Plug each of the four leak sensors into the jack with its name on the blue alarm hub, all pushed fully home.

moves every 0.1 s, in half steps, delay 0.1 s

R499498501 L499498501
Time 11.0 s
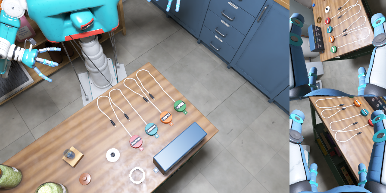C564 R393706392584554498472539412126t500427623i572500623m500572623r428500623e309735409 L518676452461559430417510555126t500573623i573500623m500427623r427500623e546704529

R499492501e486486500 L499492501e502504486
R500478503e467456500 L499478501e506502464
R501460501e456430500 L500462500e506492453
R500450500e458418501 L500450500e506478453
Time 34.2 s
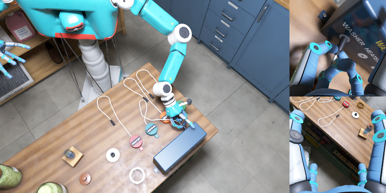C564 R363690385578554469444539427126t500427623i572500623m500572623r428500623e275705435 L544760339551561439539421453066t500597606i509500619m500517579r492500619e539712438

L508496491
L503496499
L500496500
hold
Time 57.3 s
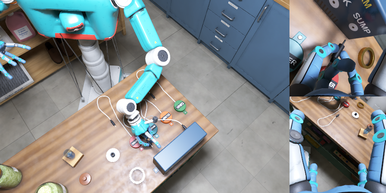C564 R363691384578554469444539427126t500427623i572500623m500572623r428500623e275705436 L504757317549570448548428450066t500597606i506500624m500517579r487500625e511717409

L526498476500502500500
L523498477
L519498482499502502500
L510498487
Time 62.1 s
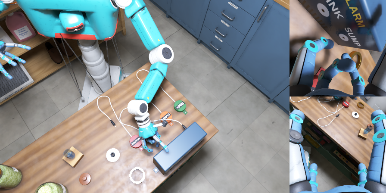C564 R363691384578554469444539427126t500427623i572500623m500572623r428500623e275705436 L507755314536570438557431456066t500597606i518500623m500517579r482500623e517717413

L444488578509508495500
L438496587511510496500
L438502589512512497500
L438506589513512495500
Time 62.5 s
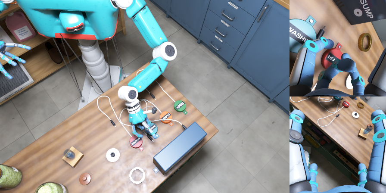C564 R363691384578554469444539427126t500427623i572500623m500572623r428500623e275705436 L494755332534573441552433447066t500597606i518500623m500517579r482500623e521720419

L436512588511512494500
L436516588511510494500
L440526583511510496500
L447536573511510496500e480534520
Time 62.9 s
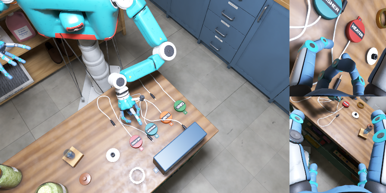C564 R363691384578554469444539427126t500427623i572500623m500572623r428500623e275705436 L480759350532577444544436437066t500597606i518500623m500517579r482500623e520725423

L460544552508508497500
L475546533507504499500
L487534514504502500500
L496520505
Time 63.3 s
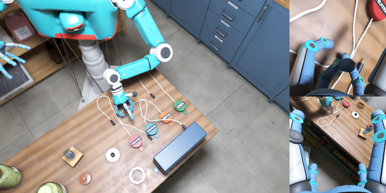C564 R363691384578554469444539427126t500427623i572500623m500572623r428500623e275705435 L474768358531579447541438432066t500597606i518500623m500517579r482500623e516730426

hold
hold
hold
L498498506
L494502513
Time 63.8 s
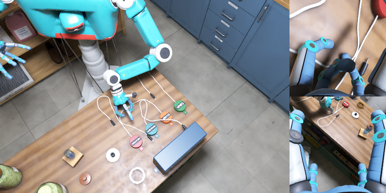C564 R363691384578554469444539427126t500427623i572500623m500572623r428500623e275705435 L473770358531579447541439432066t500597606i518500623m500517579r482500623e516730427

L490502524
L485500530
L481500540
L477500547
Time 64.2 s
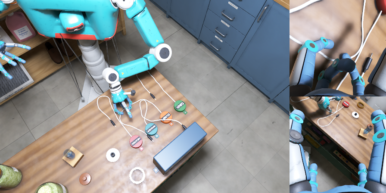C564 R363691384578554469444539427126t500427623i572500623m500572623r428500623e275705435 L471770363531579447540438432066t500597606i518500623m500517579r482500623e516732428

L476500551
L475498552i501500501
L476500551
L477500549
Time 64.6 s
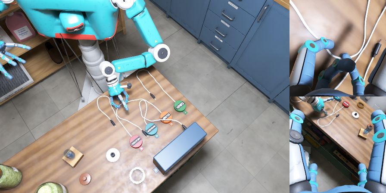C564 R363691384578554469444539427126t500427623i572500623m500572623r428500623e275705435 L465770374531579447540438432066t500597606i518500623m500517579r482500623e514736432

L478500545i502500501
L481500538
L485498530
L489500526i503500501
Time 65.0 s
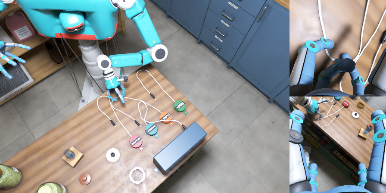C564 R363691384578554469444539427126t500427623i572500623m500572623r428500623e275705435 L461770383531579447540438433066t500597606i518500623m500517579r482500623e511738434

L493500517
Li502500500
L498500504i501500500
Li500500499
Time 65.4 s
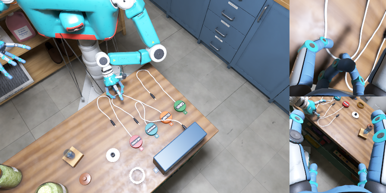C564 R363691384578554469444539427126t500427623i572500623m500572623r428500623e275705435 L460770386531579447540438433066t500597606i520500623m500517579r482500623e510739435

Li498500499
L503492499i497500499
L503484497i496500500
L510474487497498497500i498500500
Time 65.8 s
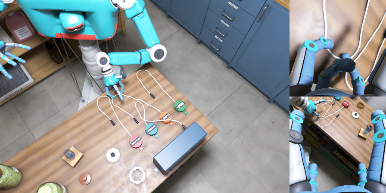C564 R363691384578554469444539427126t500427623i572500623m500572623r428500623e275705435 L460769385531579447540438432066t500597606i518500623m500517579r482500623e511739435

L519466476493494495500i500500501
L533464460492492494500i501500500
L546472444489490491500
L555480432485488489500i501500500
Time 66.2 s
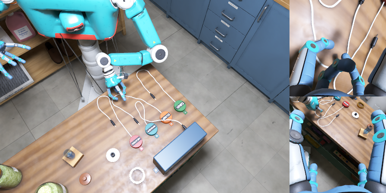C564 R363691384578554469444539427126t500427623i572500623m500572623r428500623e275705435 L467762377538574444541432439066t500597606i517500623m500517579r482500623e513735430

L559486430485486489500
L560492428485486489500
L559502430485486489500
L552510435485486489500
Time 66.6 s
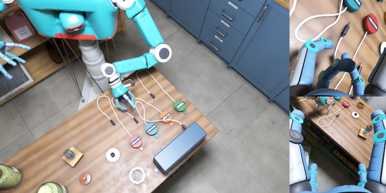C564 R363691384578554469444539427126t500427623i572500623m500572623r428500623e275705435 L478761363548565441540424449066t500597606i518500623m500517579r482500623e516731427

L542518448487488490500
L529520463491492492500
L519516476493496495500
L510508487
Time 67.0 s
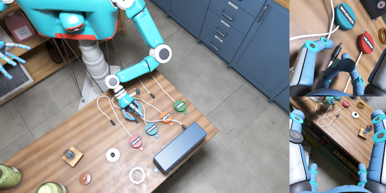C564 R363691384578554469444539427126t500427623i572500623m500572623r428500623e275705435 L488765352558556440538417459066t500597606i518500623m500517579r482500623e516729425

L503502497
hold
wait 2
L498500495500504500500
L494502489500506500500
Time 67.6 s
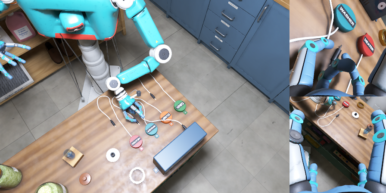C564 R363691384578554469444539427126t500427623i572500623m500572623r428500623e275705435 L488766351557556440538417459066t500597606i518500623m500517579r482500623e516729425

L493506486499508502500
L492510488499508502500
L496512494
L498510499500502500500
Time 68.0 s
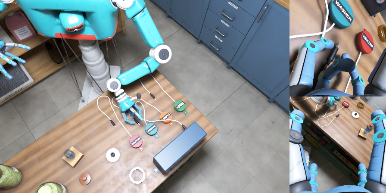C564 R363691384578554469444539427126t500427623i572500623m500572623r428500623e275705435 L487768349554556437537417458066t500597606i518500623m500517579r482500623e516729424

L499508502
L502506501
L502504501
L499502502
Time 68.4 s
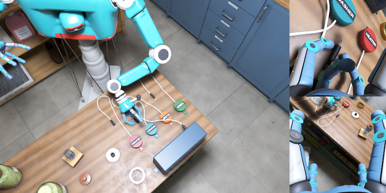C564 R363691384578554469444539427126t500427623i572500623m500572623r428500623e275705435 L487770348553556437536417457066t500597606i518500623m500517579r482500623e515730424

hold
hold
L502500501
hold
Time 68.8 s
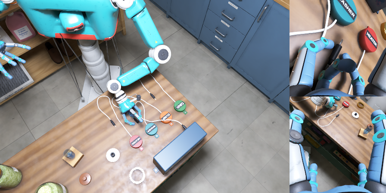C564 R363691384578554469444539427126t500427623i572500623m500572623r428500623e275705435 L487770348553556437536417457065t500597606i518500623m500518578r482500623e515730424

Li491500500r509500500
Li490500499r510500500
Li489500498r510500499
Li491500497r510500497
